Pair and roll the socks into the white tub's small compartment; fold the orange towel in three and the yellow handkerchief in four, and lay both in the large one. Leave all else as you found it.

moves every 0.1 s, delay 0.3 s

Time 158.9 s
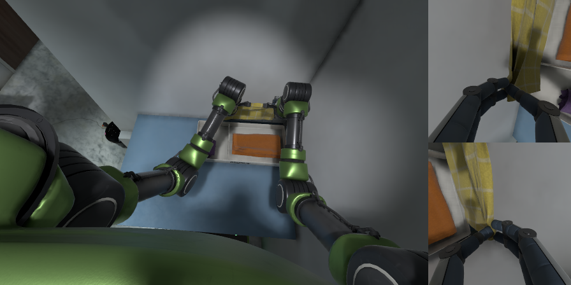C563 R572674390505567574505426567000t500480644i512495644m488495645e561646276 L517674393505567574496574433000t500519643i512507643m488506643e471648293 E515563

R499527499e500527501 L500527499e501527501
R499527499e500527502 L500527499e501527501
R500526499e500527502 L500527499e501527501
R500526499e500527502 L499526499e501527501
R500525499e500527502 L499525499e501527501
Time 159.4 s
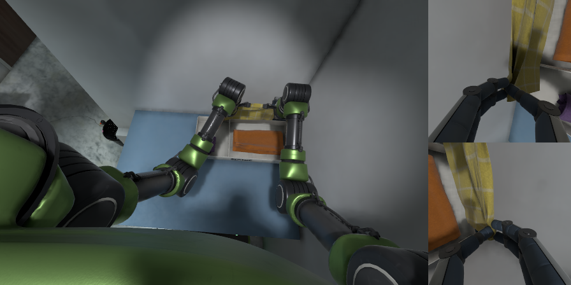C563 R572675390505567574504426567000t500480644i512495644m488495645e561646276 L517674393505567574496574433000t500519643i512507643m488506643e471648293 E515563

R500526499e500527502 L499526499e501527501
R500525499e500527502 L500526499e501527501
R500522499e500526503 L500522499e501527502
R499516499e500521503 L500516499e501521503
hold
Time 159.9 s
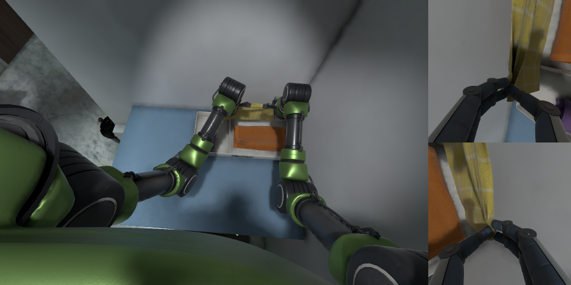C563 R572674390505567574504426567000t500480644i512495644m488495645e561646276 L517674393505567574496574433000t500519643i512507643m488506643e471648293 E515563

hold
hold
hold
R500500499
R500504501499500500500 L500503501499500500500
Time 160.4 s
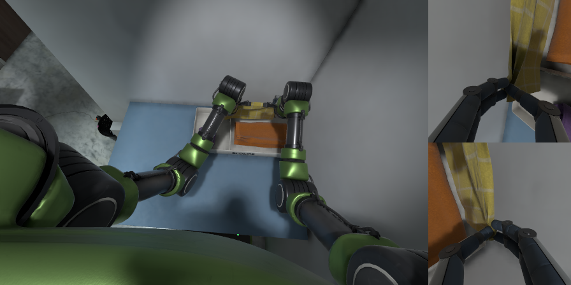C563 R572673390505567574504426567000t500480644i512495644m488495645e561644277 L517673393505567574496574433000t500519643i512507643m488506643e471647293 E515563

R501515507495500500500 L500514506495500501500
R501527509491500500500 L500526509491500501500
R500537505490500500500 L499535504489500501500
R499540495490500500500 L498537495490500501500
R498540484492500500500 L497536484492500501500
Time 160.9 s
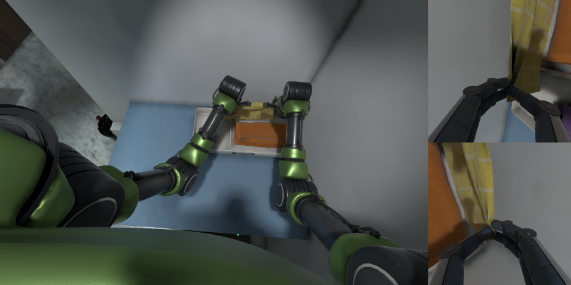C563 R572675391505569572505428569000t500480644i512495644m488495645e562643280 L517675394505569572496572431000t500519643i512507643m488506643e472646296 E515563

R498537475494500500500 L497532475494500500500
R498535469496500501500 L497528469496500500500
R498532465497500501500 L498524466497500500500
R498529463497500500500 L497521463497500500500
R497525461 L497518462
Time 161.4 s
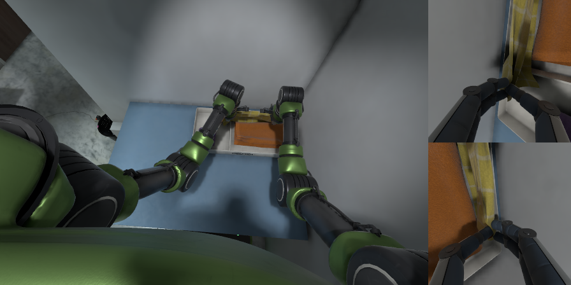C563 R572692387504577563505437577000t500480644i512495644m488495645e561644278 L517690390504577563495563423000t500519643i512507643m488506643e471647293 E515563

R497520461498500500500 L497513462
R497516462 L497508463499500500500
R498512466 L497504466
R498508472i500495497m500494497 L497502471t500492498i500503498m500504498
R499504482t500506499i500504500m500503500 L498501482t500495499i500494500m500495500
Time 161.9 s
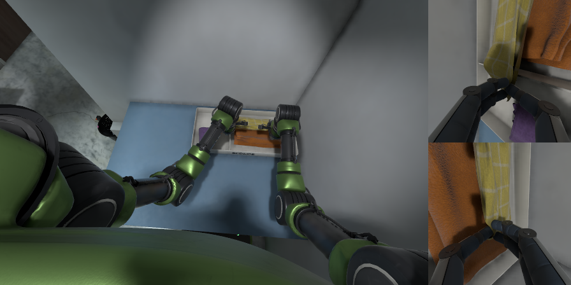C563 R571703372504580560505439579000t500480644i512495644m488495644e560650264 L516698375504579561495561421000t500519643i512507643m488506643e466652283 E515563

Rt500501501i500517502m500517502 L499500491t500500501i500481503m500482503
Rt500498502i500518502m500521502 Lt500503502i500481502m500475503
Ri500521502m500520502 Li500479503
Ri500513501
R499499499
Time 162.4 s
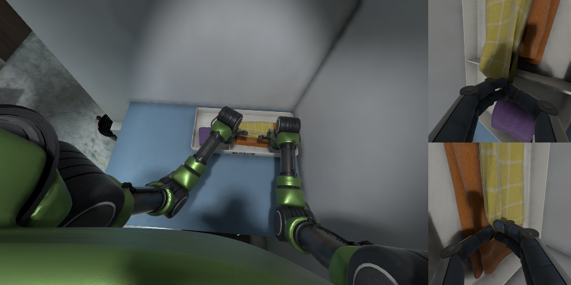C563 R571705364504580560505440580005t500482644i512504645m488504645e560652258 L515698367504580560495560421004t500517643i512496645m488496645e464653278 E515563

Li500497500
hold
L500499499
R500499499 L500498499
R500498499
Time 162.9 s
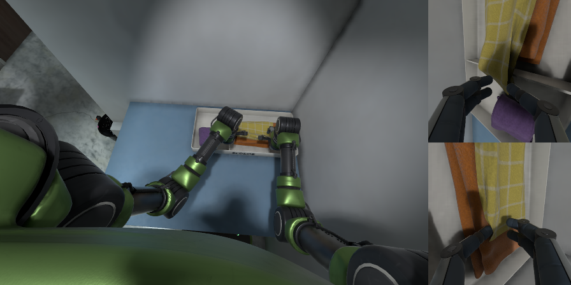C563 R571705363504580560505440580024t500479645i512520647m488520647e560652258 L515698367504580560495560420024t500520645i512480646m488480647e464653278 E515563

hold
R499498499 L499498499
R499496498 L499496497
R499490492 L499491492
R499484486 L499485486
R499480482 L499481482
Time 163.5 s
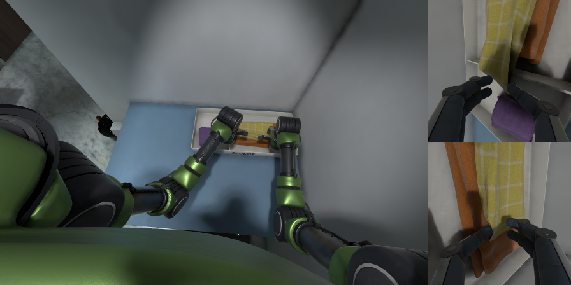C563 R570705363504580560505440580024t500479645i512520647m488520647e560652258 L515698367504580560495560420024t500520645i512480646m488480647e463653278 E515563

R499479480t500498500i500502500m500502500 L498480483498498498500t500504500i500496500m500496500
R500480480501500500500 L498482491494491490500
R502481478503501499500t500497500i500503500m500503500 L498485501489483482500t500506500i500495500m500494500
R504482475504501499500 L498487509485476477500t500505500i500495500m500495500
R506481471504501499500t500498500i500502500m500503500 L498488513483473476500t500506500i500495500m500495500
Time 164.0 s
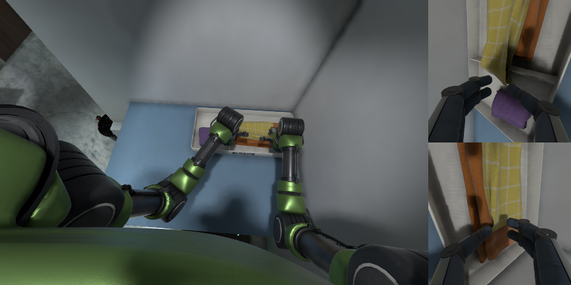C563 R570698357504580560505439579026t500478646i512521647m488521647e559654252 L515691361505581559499559419029t500523645i512477646m488478647e462654275 E515563

R507481467504501499500 L498489514482472476500t500505500i500495500m500495500
R508481463504501500500t500498500i500502500m500502500 L498491515482472477500t500505500i500495500m500495500
R508481461505501500500i500502500 L498492516481472478500t500505500i500495500m500495500
R508482460505501500500t500498500i500503500m500502500 L498493517480471479500t500505500i500495500m500495500
R508483460505501499500t500498500 L498494518479471481500t500505500i500495500m500495500
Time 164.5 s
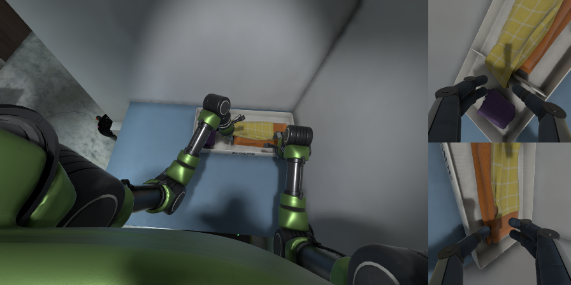C563 R573690345505576565505435576032t500475646i512524647m488524647e558656239 L515687366514589543545533417044t500531645i512470647m488470647e461653282 E515563

R508485460504502499500t500498500i500502500m500502500 L498496517479471482500t500505500i500495500m500495500
R508487462504502499500 L498498517478471484500i500496500m500496500
R507489464t500499500i500501500 L497500515477470485500t500504500i500496500m500496500
R506492468503501500500t500499500 L498501514476470487500
R505496473 L498503512475470488500
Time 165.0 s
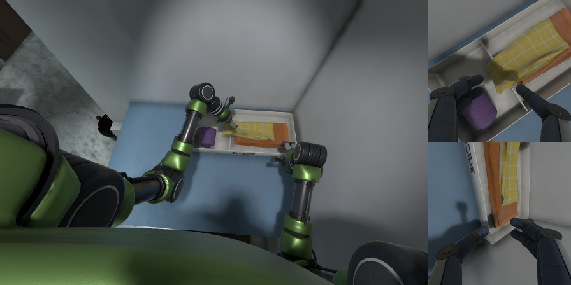C563 R577684330507572569506430572038t500472646i512527647m488527647e555655223 L514685373525594523579494440058t500538645i512463647m488463647e460651289 E515563

R504500479502501500500 L499506509474471490500
R503503486 L498506506476474492500i500499500m500499500
R501502492 L499505503483483495500
hold
R500500498
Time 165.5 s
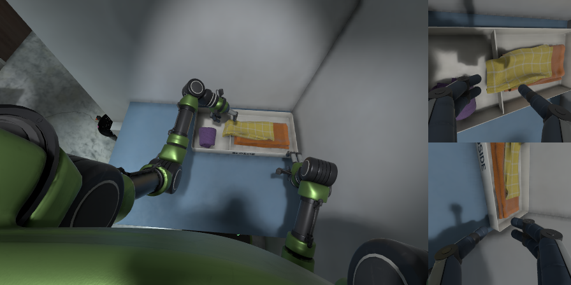C563 R579682320508570571507428569039t500471646i512527647m488527647e551654212 L514687377535593502592465484063t500541645i512461646m488461647e458649295 E515563

hold
hold
hold
L500499499500500500500
R500499499 L500499498
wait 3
L502511500
L505523501
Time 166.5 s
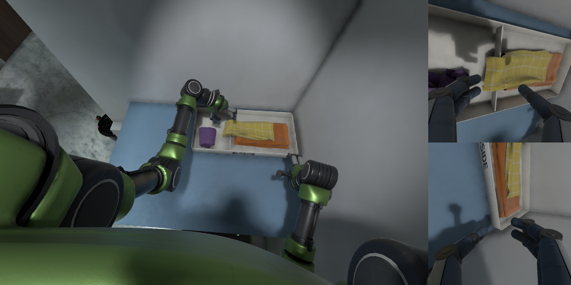C563 R579683319508570571507428569039t500471646i512527647m488527647e551653211 L514688377538593498592462494063t500541645i512461646m488460647e458649295 E515563

L507533501
L508535501
L507534501
L505532501500499500500
L504529500
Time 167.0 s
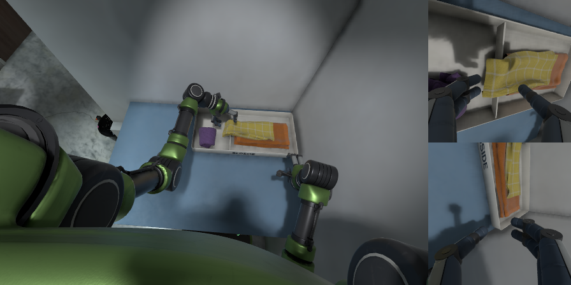C563 R579683319508570571507428569039t500471646i512527647m488527647e551653211 L516696378537593497592462494063t500541645i512461646m488460647e459648296 E515563

L503525499t500496500i500504500m500504500
L505516499t500495500i500505500m500505500
L508509499t500495500i500505500m500505500
L510503499t500495500i500505500m500505500
L511501498t500495500i500505500m500505500
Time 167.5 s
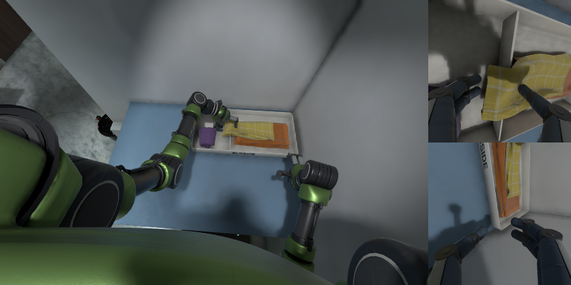C563 R579683319508570571507428569039t500471646i512527647m488527647e551653211 L518708378538593497592462495058t500538645i512463647m488463647e460647298 E515563

L511501498t500495500i500505500m500505500
L511501498t500495500i500505500m500505500
L507501499t500495500i500505500m500505500
L502500499t500495500i500505500m500506500
L497494500t500495500i500505500m500506500
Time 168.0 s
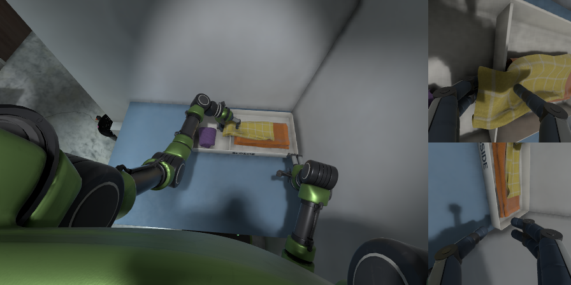C563 R579683319508570571507428569039t500471646i512527647m488527647e551653211 L522709378537593498593462495044t500531645i512470647m488470647e461647299 E515563

L495488499t500495500i500505500m500506500
L495482499t500496500i500505500m500506500
L495480499t500495500i500505500m500506500
L496480500t500496500i500505500m500506500
L496481500t500496500i500505500m500506500
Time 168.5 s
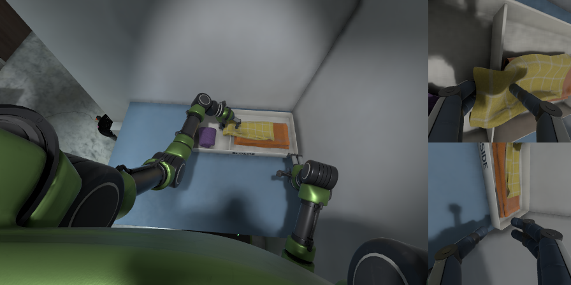C563 R579683319508570571507428569039t500471646i512527647m488527647e551653211 L522707378538593498593462495029t500523645i512477647m488478647e461647298 E515563

L496487499t500496500i500505500m500506500
L496493499t500496500i500505500m500506500
L496498499t500496500i500505500m500506500
L496500500t500496500i500505500m500506500
L496501500t500496500i500505500m500506499
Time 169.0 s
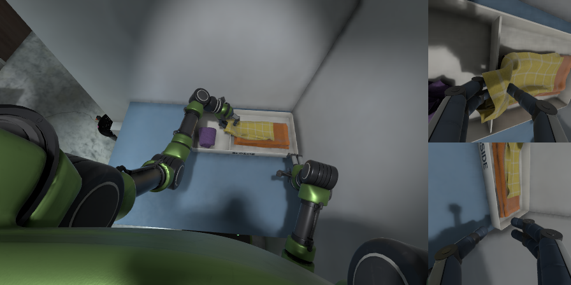C563 R579683319508570571507428569039t500471646i512527647m488527647e551653211 L521701378537593498593462495015t500517645i512484647m488487647e460648297 E515563

L496501500t500495500i500505500m500506499
L495501499t500495500i500505500m500506500
Lt500495500i500506500m500505500
L497500499t500495500i500506500m500505500
Lt500496499i500507499
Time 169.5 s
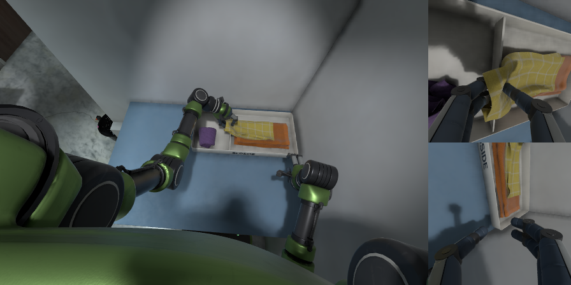C563 R579683319508570571507428569039t500471646i512527647m488527647e551653211 L519701378538593498593462495003t500512645i512490647m488494647e460648297 E515563

Li500503499m500504499
Lt500490496i500507497m500509496
Lt500484493i500511495m500513494
Lt500480491i500514493m500516492
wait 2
L499500499t500481491
L501495499500500501500
L505487499501500502500
L512477498501500504500
L519471497501500506500
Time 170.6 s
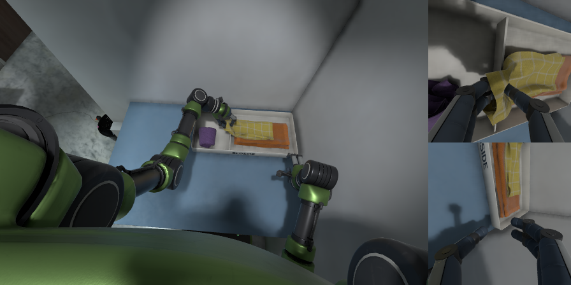C563 R579683319508570571507428569039t500471646i512527647m488527647e550653211 L518701378537593498593463495000t500512647i512495647m488495648e460648297 E515563

L527468497501500508500
L535469496502500511500
L533475497502500510500
L523485497
hold
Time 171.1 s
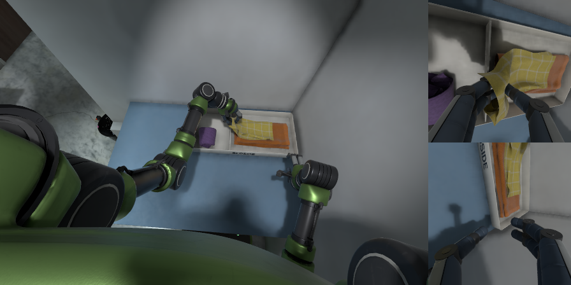C563 R579683319508570571507428569039t500471646i512527647m488527647e551653211 L526691378529596499596471494000t500511647i512495647m488495648e464647298 E515563

hold
hold
hold
L515496498501500505500
L531494496502500510500
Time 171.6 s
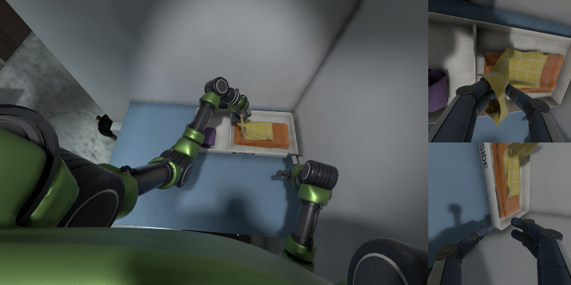C563 R579683319508570571507428569039t500471646i512527647m488527647e550653211 L532687377523597500597477494000t500511647i512495647m488495648e467645299 E515563

L546495495503501514500
L550500495503500515500
L550508495503500515500
L548515495503500514500
L544522495503500513500
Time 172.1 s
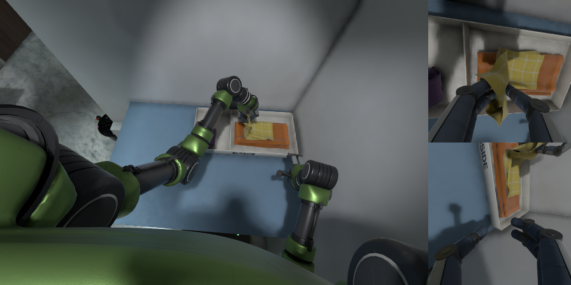C563 R579683319508570571507428569039t500471646i512527647m488527647e550653211 L543686376511599502599490493000t500511647i512495647m488495648e476642303 E515563

L539528495502500511500
L532532496502500509500
L526534497502500508500
L519533497502500506500
L514529497i500513494m500515492
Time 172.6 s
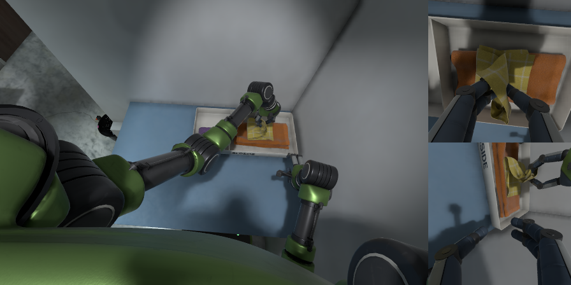C563 R579683319508570571507428569039t500471646i512527647m488527647e550653211 L561696375492600505599508493000t500511647i512494647m488495648e491631308 E515563

L508519497502501502500t500488494i500506496m500508495
L506509498504501500500t500501497i500494498m500495497
L504501498505501500500t500510499i500486499m500486498
L504499498505500499500t500512500i500485500m500484499
L504498498505500499500t500510501
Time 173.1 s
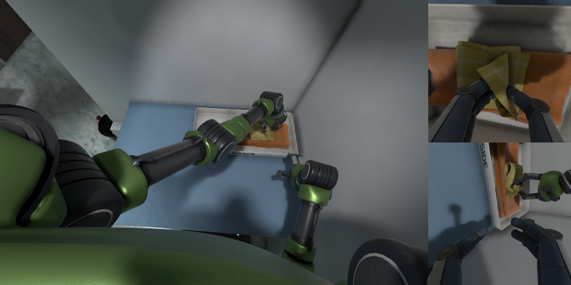C563 R579683319508570571508428569039t500471646i512527647m488527647e550653211 L567706375486599507599514493000t500511645i512493646m488494647e500621312 E515563

L504498498505500499500i500495501m500494501
L504498498505500500500t500501500i500499500
L505498498506500500500t500501500i500499500
L512497498507501499500
L518498497508501499500t500502500i500498500m500499500
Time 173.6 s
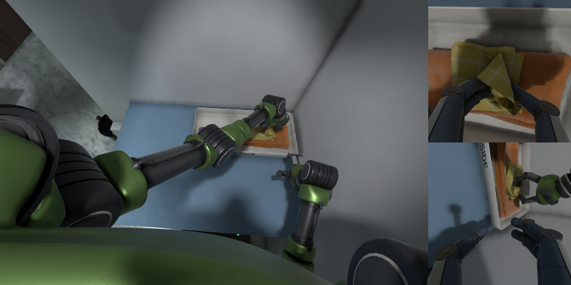C563 R579683319508570571508428569039t500471646i512527647m488527647e550653211 L569706374487598514599514494027t500522645i512479647m488478647e500625309 E515563

L524497496509501499500
L525496496509501499500t500501500i500499500
L517488497507500499500
L506479497
L491469497501500500500
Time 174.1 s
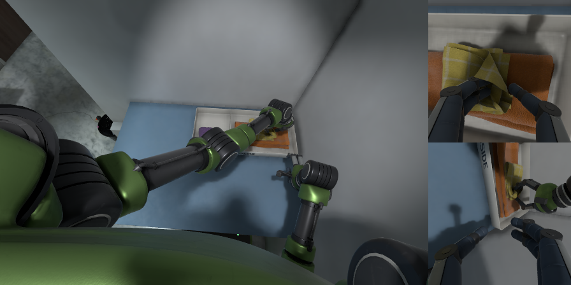C563 R579683319508570571508428569039t500471646i512527647m488527647e550653211 L577705374488596525599514494030t500524645i512477647m488477647e504623307 E515563

L480466496
L468468495499500500500
L459474493498500500500
L453481492
L452488492498500501500
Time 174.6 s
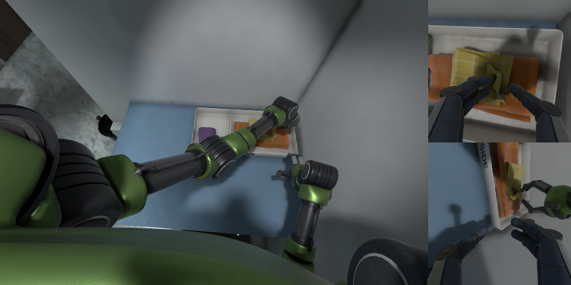C563 R579683319508570571507428569039t500471646i512527647m488527647e550653211 L574695373488595528599514495030t500524645i512477647m488477647e498631302 E515563

L464493494498500501500
hold
hold
hold
hold
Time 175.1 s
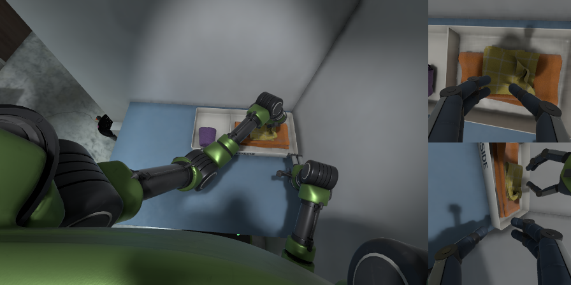C563 R579683319508570571507428569039t500471646i512527647m488527647e550653211 L559690370488596525599514494030t500524645i512477647m488477647e487641296 E515563

hold
L500501500499493496500t500498500i500502500m500502500
L501503500497486492500t500495499i500504499m500505499
L501506501496481489500t500499500i500501500m500502500
L502507500495479489500t500495499i500504499m500505499
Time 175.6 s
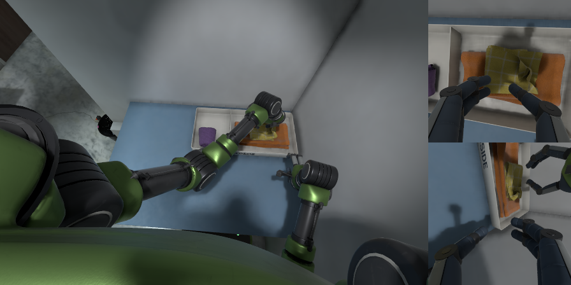C563 R579683319508570571508428569039t500471646i512527647m488527647e550653211 L558690370488596525599514494030t500524645i512477647m488477647e486641296 E515563

L502508501495479489500t500498500i500502500m500502500
L502508501494478489500
L502510501494478490500t500494498i500505499m500505498
L502513500493478490500t500497500i500504500m500503500
L502519500493479491500t500498501i500503501
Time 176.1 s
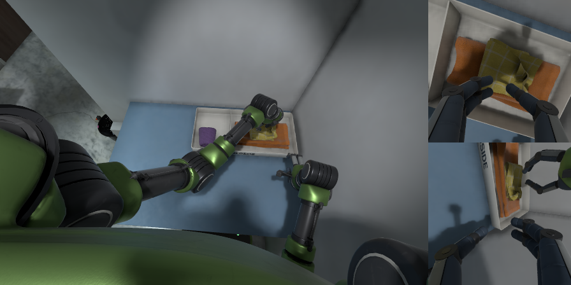C563 R579683319508570571507428569039t500471646i512527647m488527647e550653211 L560693371497599516597499523021t500519645i512481646m488482646e484642295 E515563

L501524500494480492500t500500501i500500501
L501528500495484494500t500499501i500502501m500501501
L500529500497489496500t500497499i500503499m500503499
L500526500498494497500t500501500i500501500m500501500
L500522500t500499499i500502499m500501499
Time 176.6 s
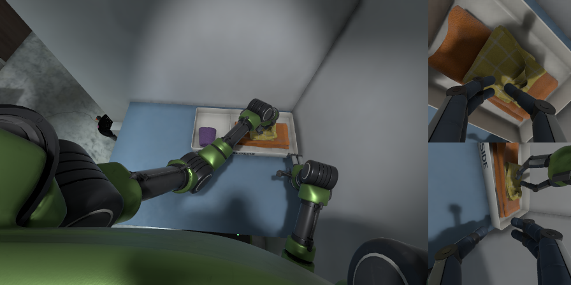C563 R579683319508570571507428569039t500471646i512527647m488527647e550653211 L561701371506600507586492551014t500516645i512485647m488485646e483642295 E515563

L500513500i500500499
L501506501t500503500i500497500m500496500
L502501501500500501500t500506501i500494501m500494501
L503500502t500506501i500493501m500493501
L503500502499500502500t500507501i500491501m500491501
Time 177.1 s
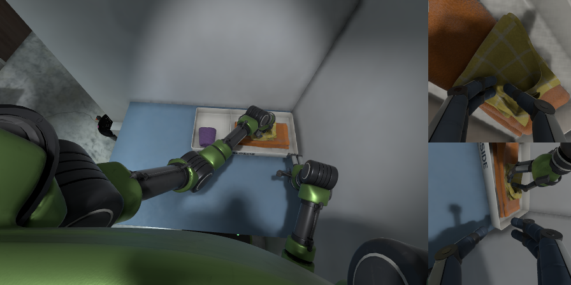C563 R579683319508570571507428569039t500471646i512527647m488527647e550653211 L561709371508600505583491555012t500515644i512486646m488486645e484642296 E515563

L503501502t500506501i500491501m500491501
L503501501t500508501i500490501m500489501
L502501501499500501500t500507500i500490501m500490501
L502501501t500509499i500489500m500489500
L502501501499500501500t500508499i500490500m500490500
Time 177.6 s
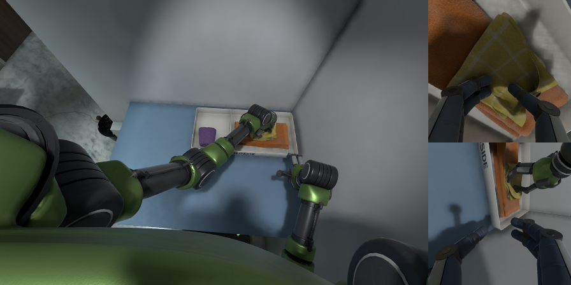C563 R579683319508570571508428569039t500471646i512527647m488527647e550653211 L563709372506600504583493556030t500524646i512477646m488477646e486640298 E515563

L502501501t500508500i500490500m500490501
L502501501t500508500i500489500m500489501
L502501501500500501500t500507500i500490500m500490500
L502501501t500507500i500490500m500490500
L502501501t500503500m500492500
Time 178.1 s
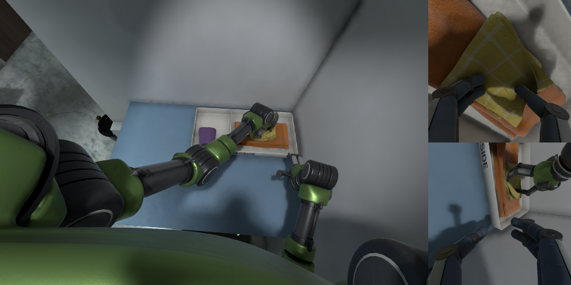C563 R579683319508570571508428569039t500471646i512527647m488527647e550653211 L564709373505600503583494556054t500536645i512466646m488466647e488638300 E515563

L502501501i500494500
L502501501499500500500t500498500i500502500m500501500
L502501501t500496500i500504500m500504500
L502501501t500498500m500504500
L502500501500500501500t500503501i500499501m500499501
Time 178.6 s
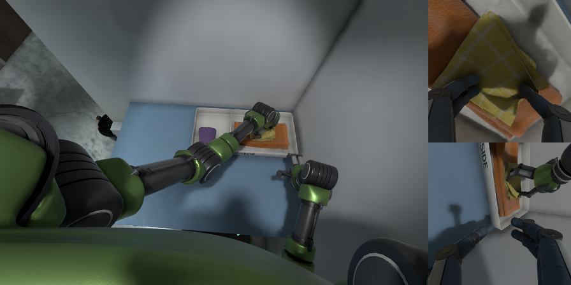C563 R579683319508570571507428569039t500471646i512527647m488527647e550653211 L566709374504600503583495556066t500541645i512458646m488458646e490636302 E515563

L503500501t500506501i500496501m500496501
L503500502t500505500
L503501502t500508499i500494500m500494500
L502501501t500507499i500494500
L502500501t500509500i500492500m500493500
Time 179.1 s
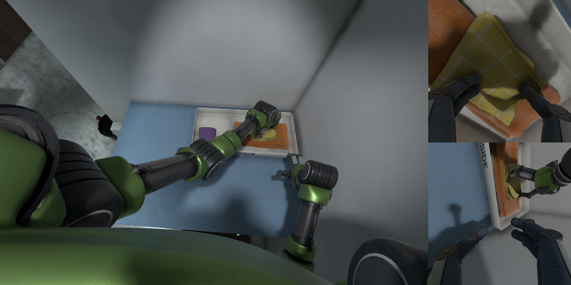C563 R579683319508570571507428569039t500471646i512527647m488527647e550653212 L567709375503600502583497556069t500543646i512457647m488457647e492634304 E515563

L502500501t500507500i500493500m500493500
L502501501t500506500i500491500m500491500
L502500501500501500500t500504500i500492500m500492499
L501493499500502500500t500503500
L500485497500504500500t500501500i500498500m500498500
